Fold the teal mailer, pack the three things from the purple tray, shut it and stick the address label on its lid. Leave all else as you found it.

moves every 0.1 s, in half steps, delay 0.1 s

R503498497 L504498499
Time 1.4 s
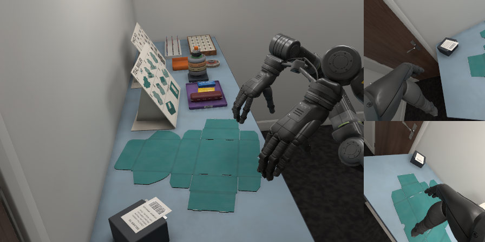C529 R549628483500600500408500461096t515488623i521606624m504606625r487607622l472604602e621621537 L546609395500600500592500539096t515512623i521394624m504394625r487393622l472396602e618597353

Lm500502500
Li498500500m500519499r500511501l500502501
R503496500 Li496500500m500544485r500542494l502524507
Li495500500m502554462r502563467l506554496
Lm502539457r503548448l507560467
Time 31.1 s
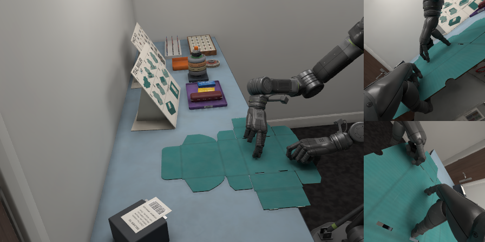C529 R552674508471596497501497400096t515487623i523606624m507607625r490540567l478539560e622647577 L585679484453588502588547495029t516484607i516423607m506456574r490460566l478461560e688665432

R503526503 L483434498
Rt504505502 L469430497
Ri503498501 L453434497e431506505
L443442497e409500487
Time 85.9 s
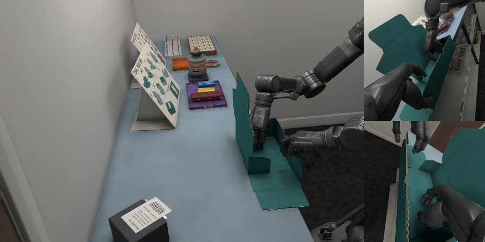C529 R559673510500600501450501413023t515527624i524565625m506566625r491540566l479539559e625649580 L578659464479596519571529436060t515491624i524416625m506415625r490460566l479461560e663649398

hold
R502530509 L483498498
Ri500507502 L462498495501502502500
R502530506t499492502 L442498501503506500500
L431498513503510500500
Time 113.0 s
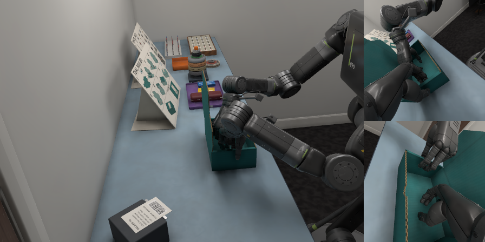C529 R529673514500600501449501414023t514527624i523565625m506566625r491540566l479539559e599646578 L533657480500600500500500400022t515470625i524433625m506434625r490457557l478459552e590640421

L499436477504480492500t500515500i500485501m500486501r500501504l501502505
Rt499497501i501512502 L497460468504470486500i500492500m500492500r500503504l501500503
L495476465504464483500i500498500m500498500r500502503l500500503
L496480467504462483500i500501500r500501503l500500502
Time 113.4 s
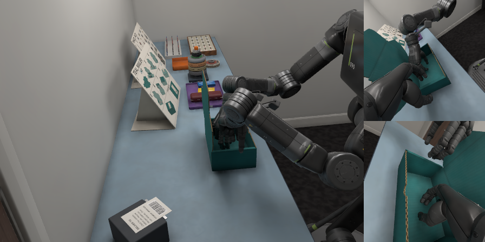C529 R529673514500600501449501414024t514527624i524565625m506567625r491540566l479539559e599646578 L533648475506600502515501401049t515484625i524419626m506420625r490460563l478460557e589637419

L496480464506460485500
Rt500497501 L496480464506460485500r500499502
Rm500504502 L496478464504462483500l501500501
Ri501512502 L495480465504462483500
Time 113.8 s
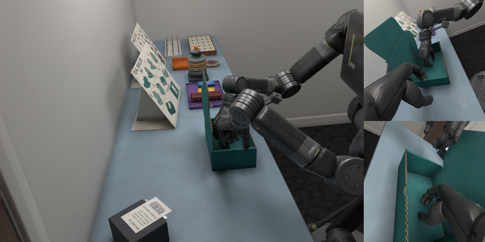C529 R529673514500600501449501414023t514528625i524566625m506567625r491540566l479539559e599646578 L533643468516598510543502410050t515485625i524420626m506421625r490460566l478460559e592638413

Rt501496500m500503502 L492480465507462484500l500501501
L486482465511464485500
L482484466514464486500
Ri502513502 L479486465514464486500
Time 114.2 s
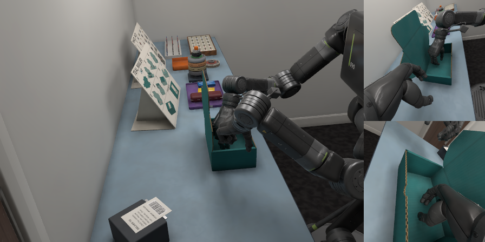C529 R529673514500600501450501414025t514526624i523565625m506567625r491540566l479539559e599646578 L532640461522595521565502424049t515485625i524420626m506421625r490460566l478461560e594638410

Rt501498501 L478486467514464486500
L478484467514464486500
Rt502498501 L479486465514464486500e509506498
L478486467517464486500
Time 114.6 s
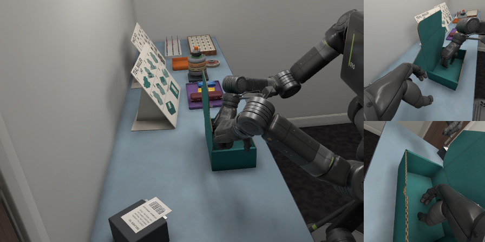C529 R529673514500600501450501414025t514526625i524566625m506567625r491540566l479539559e599646578 L528637456524591535580502440049t515485625i524420626m506421625r490460566l478461560e596638409

Rt502498500 L468488477518464488500
L455490486520466489500
Ri501513502 L447492495521466491500
Rt502499500m500503502 L440494500521466491500
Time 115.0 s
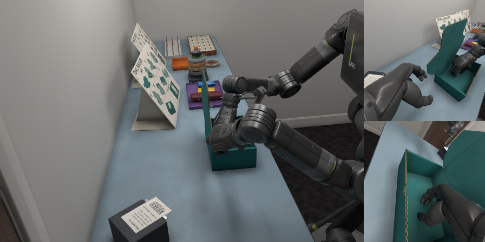C529 R529673514500600501450501414025t515526624i524566625m506567625r491540566l479539559e599646578 L520634452520582554593501463049t515485625i524420626m506421625r490460566l478461560e596639410

L432494509519472492500
Rt501500501 L422496518516480494500
L413500535513492497500
Rt501501500 L405504552510502497500
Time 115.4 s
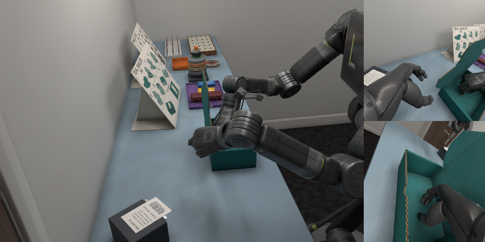C529 R529673514500600501450501414025t516526625i524567625m506567625r491540566l479539559e599646578 L506633455516574566597500477049t515485625i524420626m506421625r490460566l478461560e589636416

Ri502513502 L411508565509510498500
L423510571507514499500
L454508551503510500500
Rt500502500 L481504524
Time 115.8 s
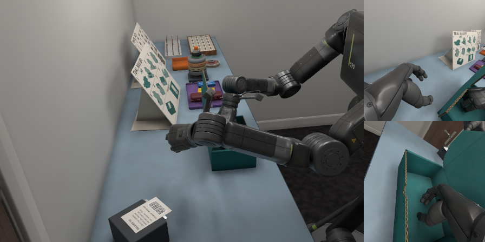C529 R529673514500600501450501414026t516526625i524567625m507567625r491540566l479539559e599646578 L493634467522570568595500470049t515485625i524420626m506421625r490460566l478461560e579628425

hold
hold
Ri501512502m500502501
hold
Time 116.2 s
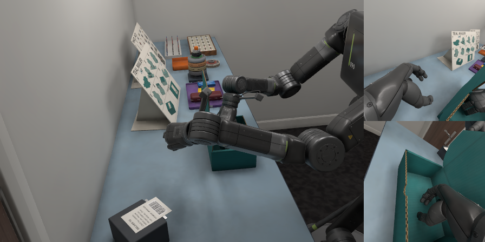C529 R529673514500600501450501414025t516526625i524567625m506567625r491540566l479539559e599646578 L492634468522571568595500469049t515485625i524420626m506421625r490460566l478461560e577626427

hold
Rt499503499 Lt500503500i500497500m500498500
Lt500510501i499489501m500492501r500503509l501500502
Lt500519500i498482500m499483501r499495534l501501522
Rt500500501 Lt500522498i497482499m498478500r497464553l498480545
Rt500499500 Lt501516498i498486498m498482499r499436542l493443540
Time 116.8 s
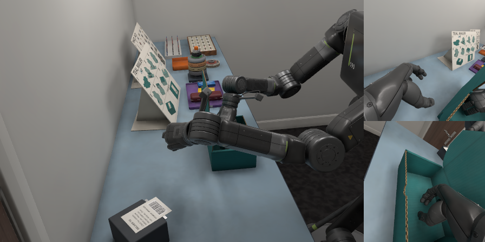C529 R529673514500600501450501414023t515529624i524566625m506567625r491540566l479539559e599646579 L492634468522571568595500469079t515500625i522405626m506408627r489460592l480464576e577626427

Rt500498500 Li499492498l492440518
Lt500503499l497463498
Lr499488498l500486495
Rm500502502 Ll500493496
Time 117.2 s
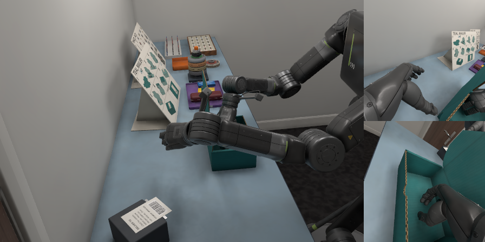C529 R529673514500600500450500414024t515528624i524566625m506567625r491540566l479539559e599646579 L492635468522571568595500469096t515512623i521395624m504394626r488399623l472402605e577626427

hold
Rt500499501
hold
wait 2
Rt501499500
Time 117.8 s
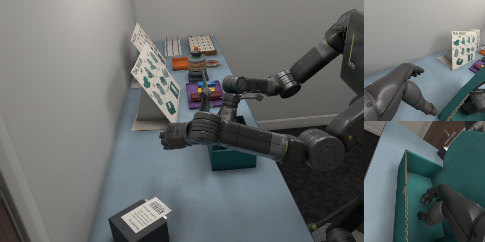C529 R529673514500600501450501414023t515528625i524566625m506566625r491540566l479539559e599646578 L492634468522571568595500469096t515512623i521395624m504394626r487393622l473399604e577626427

Rm499502501
hold
hold
Rm500502501
hold
hold
hold
Rt501499500
hold
Rm501502501
Rt501499501
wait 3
Rt500498500
hold
Ri501512502
Rt500498500
hold
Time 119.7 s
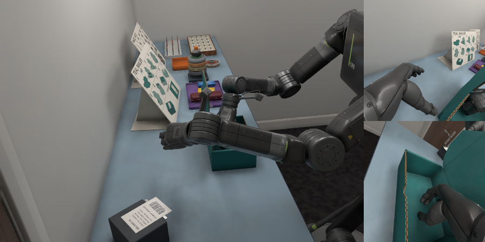C529 R529673514500600501450501414024t515527624i524566625m506566625r491540566l479539559e599646578 L492634468522571568595500469096t515512623i521395624m504394626r487393622l472398603e577626427

hold
hold
Ri501512503
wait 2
Rt500501500
Ri501513502
Rm500501500
Ri501513501
hold
Rm499500500
hold
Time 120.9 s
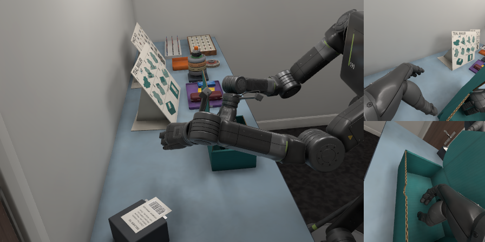C529 R529673514500600500450500414024t515527624i524566625m507568625r491540566l479539559e599646578 L492634468522571568595500469096t515512623i521395624m504394626r487393622l472397603e577626427

hold
Ri502513502
Rm500499501
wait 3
R508528506 L516516507t500490502i500505501m500504500r500504500l500504502
L534530513t500485502i500510501m500510500r500510500l500508504
Rt499500500 L551534512506500498500t500485501i500510500m500511500r500511499l500510505
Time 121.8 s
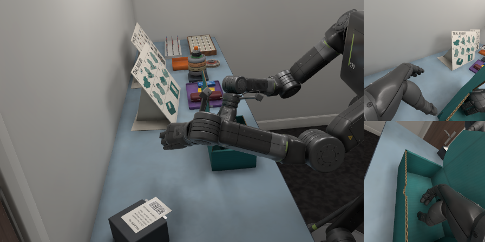C529 R529673514500600501450501414024t515527624i524566625m506567625r491540566l479539559e599646579 L494636469522571567595500469093t515506624i521400626m504397626r487396622l473401605e580630427

R508528506 L556522508510500497500t500489500i500507499m500511500r500510499l500510503
Rm500498500 L560518507516498494500t500497499i500508499m500511499r500511500l500504502
L560514510522496492500t500496500i500504500m500505500r500506500l500503500
Ri502512502 L558512517528494493500i500505500m500505500r500505500l500502500
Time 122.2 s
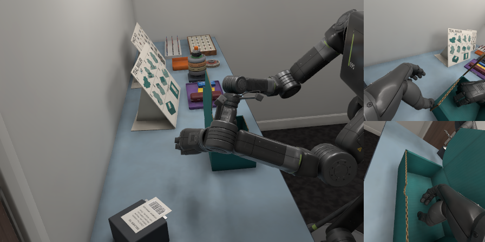C529 R529673514500600501450501414024t515528624i524567625m506567625r491540566l479539559e599646579 L503640470522566572595500470067t515493624i521410625m504410625r487409621l472411609e587639425

R508528506t499499501 L554508525529490492500t501497500i500501500m500501500r500503500
Rm501498501 L544500534531484493500t502494500i500503500m500502500
L532490539531480493500t502503500m500502500
L516480541526476494500t503507500e544536528
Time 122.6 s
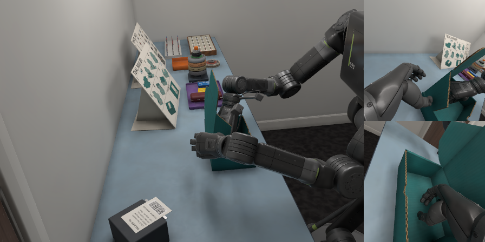C529 R529673514500600501449501414023t515528625i524567625m507566625r491540566l479539559e599646579 L514641475518548586598501479055t513484624i521415625m504414625r487415622l472413609e601652429

L504472543520472496500t503509500e535526515
Ri501511502 L490468544512470498500t504506500e521514503
Rt498497500 L483466542506472501500e507506499
L484476528503480500500e502500499
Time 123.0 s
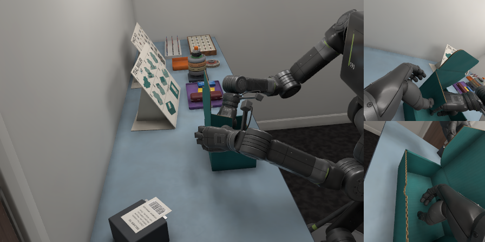C529 R529673514500600501449501414023t515529625i524567625m507566626r491540566l479539559e599646579 L515636482505538593600500495062t514493624i521416625m504416625r487415622l472413609e606655431

Ri501510502 Lt503499501
Rt499497500m499501500
Lt502497501
L498500501
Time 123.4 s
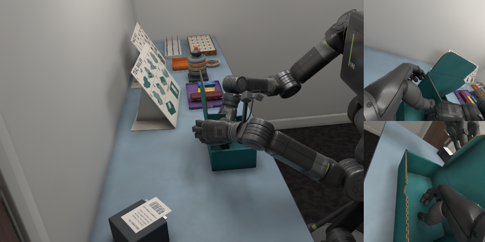C529 R529673514500600501449501414025t514527624i524567626m506565625r491540566l479539559e599646579 L513633485496537593600500504063t516494625i521416625m504416625r487415622l472413609e606655430

Rt500499500i502509502 Lt501497500
Rm500501500 Lt501500500i500501500m500502500r500502500l500502500
L506498508t499502500i500505500m500505500r500505500l500506500
Rt501500500 L517498514r500505500
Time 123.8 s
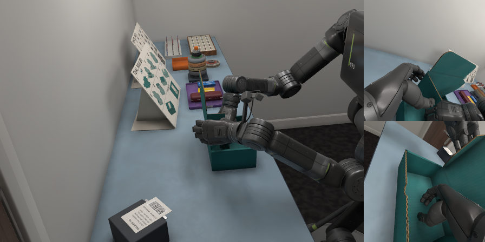C529 R529673514500600500449500414026t514526624i524567626m506566625r491540566l479539559e599646579 L513633485496537593600500504061t516493625i521416625m504417625r487416622l472415609e606656430

L528498521i500505500m500505500r500505500l500505500
Rt501501500i501508502 L528498521t500502500i500505500m500505500r500505500l500505500
L517498514i500505500m500505500r500505500l500505500
L502498509t501488500m500502500r500501500
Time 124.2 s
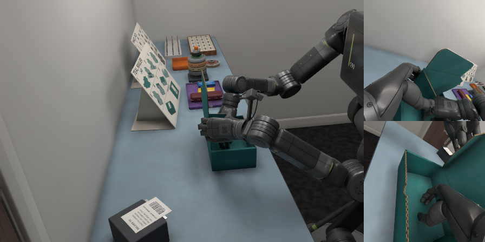C529 R529673514500600500449500414026t515526624i524567626m506567625r491540566l479539559e599646579 L517633488496537593600500504059t514496625i520422626m504422625r487422622l472422609e609657431

Rt500501500 L493500504t503468497i500511498m500505499r500503500l500501500
L490500503t505453490i500518495m500509497r500505499l501503500
L491500502t503465491i500519495m500511496r500506499
Rt500501500 L490498500t502475490i499529491m500517496r500505499l500503500
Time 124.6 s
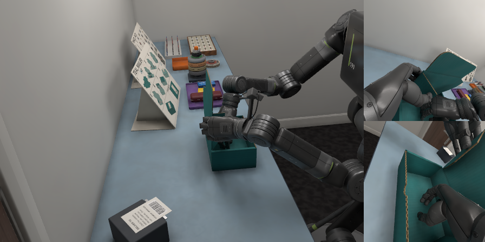C529 R529673514500600500449500414025t515527624i524567626m506567625r491540566l479539559e599646579 L517633489497537593600500504017t517463621i521433624m504430623r487427621l473425609e609657432

Ri501507501 L490498498t501486494i499526492m500515498r501504500l500502500
L490498498t501487494i500525491m500513499r501504500l500502500
L490502498t502482492i502524490m500512498r500504500l500503500
L492502499t503478490i501524489m501512497r500504499
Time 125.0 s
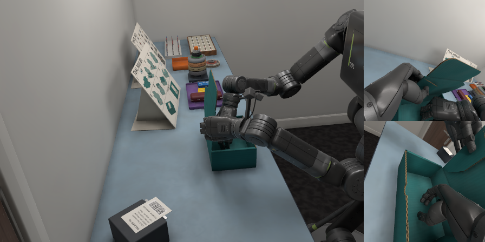C529 R529673514500600500449500414024t515528624i524568625m506567625r491540566l479539559e599646579 L515633489496537593600500504003t516461620i520444623m504442624r488432621l473428609e607656432

Rm501500500 L490500500t502475488i498524489m501512496r500504499l500502500
Ri501506502 L491500502t502474487m501512495l500502500
L490500503t501472487i498524488m500513495r500502500l500502500
Ri501505501 L490500503
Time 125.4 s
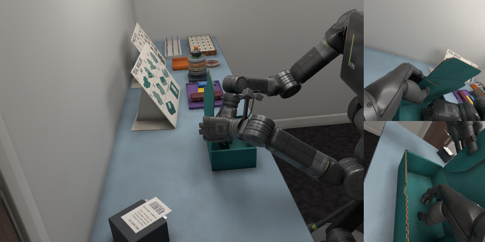C529 R529673514500600501449501414024t515527624i524567626m507567625r491540566l479539559e599646579 L514633489496537593600500504002t517462621i522446625m505444625r488437620l472431609e606656432

L490502503t501471486i498524487m500513494r500502500l500502500
L490502503
Rm499500500 L490502503
L490502503t501472486i499525487m501513493r500502500l500502500
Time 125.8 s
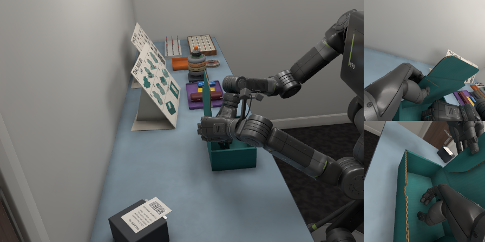C529 R529673514500600501449501414024t515527624i524567625m507567625r491540566l479539559e599646579 L512632489496536593600500504001t517462622i520446625m504445625r488439620l472433609e605655432

Rt500499500m499499500
Ri501504502
Lt500472486m501513492r500501500l501502500
hold
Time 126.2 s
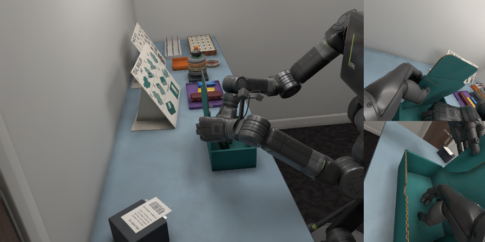C529 R529673514500600501449501414024t515527624i524567625m506566625r491540566l479539559e599646579 L511632489496536593600500504001t517462622i520446625m503446625r488440620l472435609e604655432

Rm501500500 L498504504
Lt500472487m504514492r500501500l500502500
Rt500501500
hold
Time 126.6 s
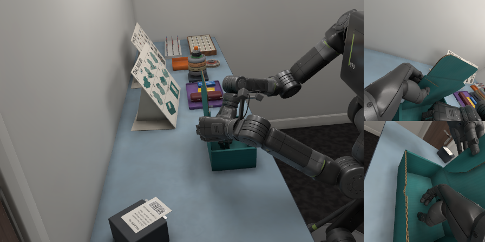C529 R529673514500600500449500414024t515527624i524566626m507566625r491540566l479539559e599646579 L511632489496536593600500504001t516463622i520447625m503446625r488442620l473437609e604655432

L498502501t498473487r500501500l500502500 B500499500
R507528502 B500497501
R507528499 L499502498 B500495502
R509528498i502505501 L499502496497502500500m500514491r500501500l500502500 B501494502
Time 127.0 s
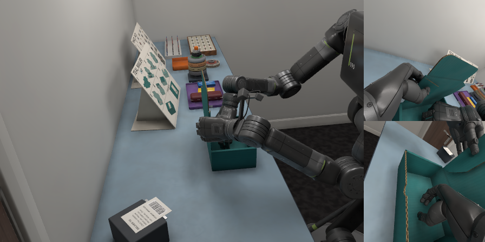C529 R529673514500600500449500414024t515527624i524566626m507566625r491540566l479539559e599646579 L511633489496536593600500504001t517463622i520447625m505446625r488443620l473439609e604655433

R509528495506502498500 L499502493 B501492502
R508528491 L497504490i499524487m501515490r500501500 B501490503
R510528490 L498504488t498473487m504516489r501501500l500502500 B501489504
R508528488505502496500i501504501 L498504488500502500500 B501488504
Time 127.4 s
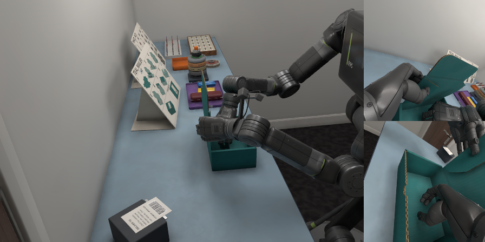C529 R529673514500600501449501414024t515527624i524567625m507566625r491540566l479539559e598646581 L511632489496537593600500504001t516463622i520447625m504447624r488444620l473441609e605654435

R509528485 L497504484m500515490r500501500 B501487504
R510528484 L497504484499502498500l500502500 B501486505
R509528482505502496500 L499504483499502498500 B501485505
R508528481 L498502481 B501484505
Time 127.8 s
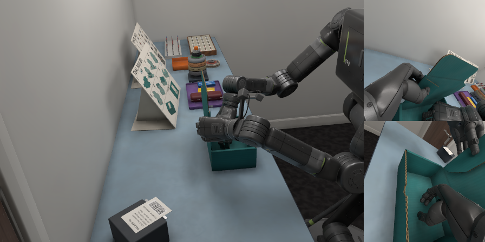C529 R529673514500600501449501414024t515528624i524567625m507566625r491540566l479539559e596647583 L511633489496537593600500504001t517463622i521447625m506447624r488445620l472444609e605653438

R509528480505502496500i500503501 L498502481500504500500r500502500l500502499 B501484506
R510528481m500501500 L498502481 B501484506
R509528480505502496500i500503502 L499502480 B501483505
R509528480 L498502478500502500500 B501483505
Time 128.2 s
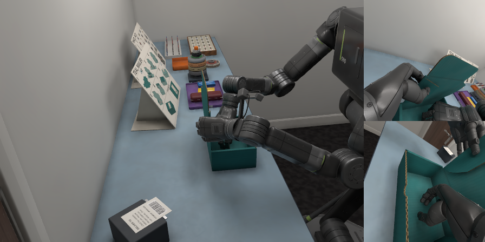C529 R529673514500600501450501414024t515527624i523567625m507566625r491540566l479539559e594647586 L511633489496537593600500504001t517463622i521447625m506447624r488446620l472446608e606652441

R509528482505502496500i501504502 L498502481 B501484506
R510528484506502498500 L498502481499502498500 B501484505
R509528482506504498500 L499502480499502498500 B501485505
R509530485 L499502483i498523488r500502499 B501486505
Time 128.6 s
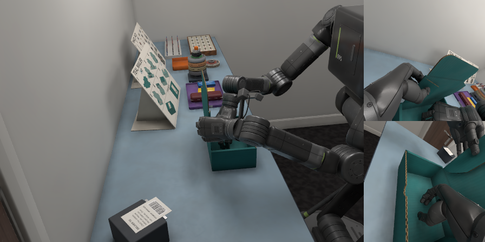C529 R529673514500600500450500414024t515527624i523566626m507567625r491540566l479539559e592647587 L511633489496536593600500504001t517463622i521447625m506447624r488446620l472446608e607652444

R509530485 L500502484500502500500 B501486505
R510528487506502495500i502505501 L500502484500502500500 B501487504
R510528490 L499502486 B501488504
R508528491i502505501 L498502488498502501500 B501490503
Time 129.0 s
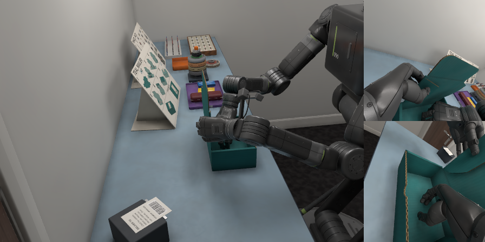C529 R529673514500600500449500414023t515528624i524566626m507567625r491540566l479539559e590646590 L511633489496536593600500504001t517463622i522447625m506447624r487446620l472446608e607650448

R509528492t500499500 L498502491 B501491503
R509528495506502498500 L499502493499502498500 B501493503
R509528498 L499502496 B500494502
R508528501 L499502498 B500496501
